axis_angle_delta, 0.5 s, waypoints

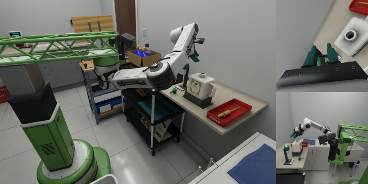R 894 -8 277, 73 16 -66, -33 -77 -55, 32. Base. Camera 327 -780 553, 19 84 -51, 97 -24 -3

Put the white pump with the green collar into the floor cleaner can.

position: -0.5 10.5 -2.5; rotation: -0.74 -0.29 0.61 43.7
base: 0.0 0.0 0.0
